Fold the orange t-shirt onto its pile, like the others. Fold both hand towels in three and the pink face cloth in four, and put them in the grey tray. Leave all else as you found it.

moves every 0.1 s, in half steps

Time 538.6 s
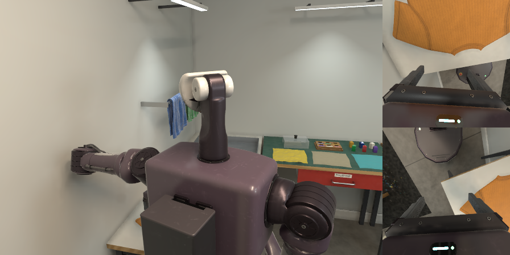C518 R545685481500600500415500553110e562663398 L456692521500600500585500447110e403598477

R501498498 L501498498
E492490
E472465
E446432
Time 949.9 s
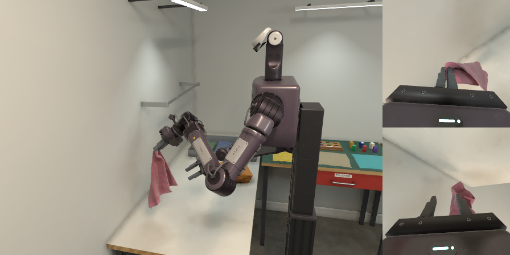C518 R489672586414552499523537410052e626633588 L453623556424565503555562556004e524622476

R501498473477510506500e498502509 L497508495507488496500
R501496473479508508500e499502504 L497508497507488496500
R501498473479508508500e498502501 L497508497507486496500
R501498473479508506500e497500495 L498508499507486496500
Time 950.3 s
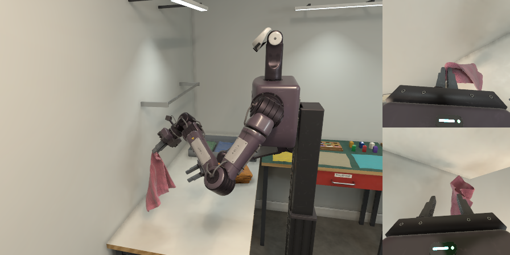C518 R489672579412547497515522404052e627633589 L452625554426568499551557564004e523622477

R499496473479508506500e495500497 L498508499507486496500
R501496471479508506500e495500495 L497508497508486498500
R501498473479508506500e496502499 L497506497508488498500
R500498475483508505500e495504503 L499506496505490497500
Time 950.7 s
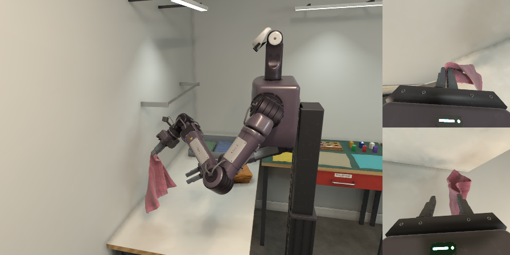C518 R489672574410543496509508401052e627632588 L451627554428569496546552571004e523621479

R500498484486506504500e493504506 L501504498503492497500
R502498493e495502505 L502500499502494499500
Re499502502 L502498501
hold
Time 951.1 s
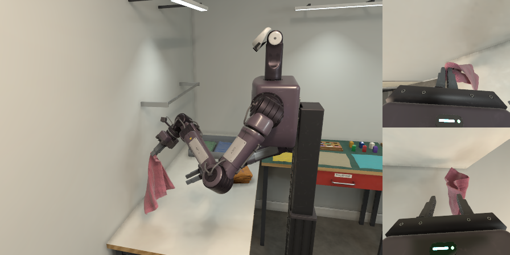C518 R488671570409541495505500400052e626633589 L450628553430571494543550575004e522621479

hold
hold
hold
R502500501
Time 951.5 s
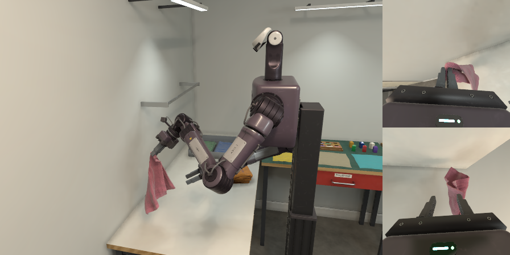C518 R488671571409541495505500400052e626633589 L450628553430571494544550575004e522621479

R503502503 L503500503
hold
L502498501
hold
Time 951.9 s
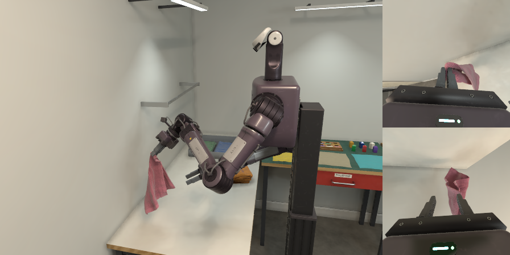C518 R488672571409541495505500400052e626633589 L450628554430571494544550575004e522621479

hold
hold
hold
hold
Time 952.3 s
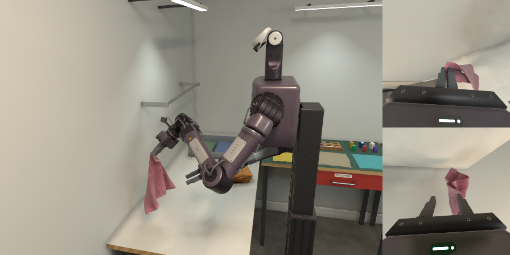C518 R488672571409541495505500400052e626633589 L450628553430571494544550575004e522621479

hold
hold
hold
hold
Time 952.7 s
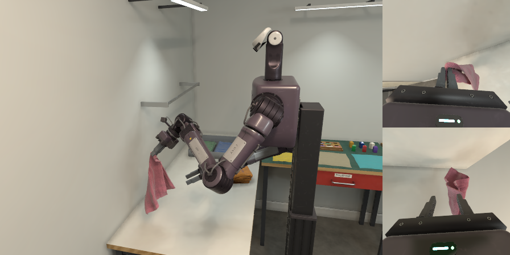C518 R488672571409541495505500400052e626633589 L450628553430571494544550575004e522621479

hold
hold
hold
hold
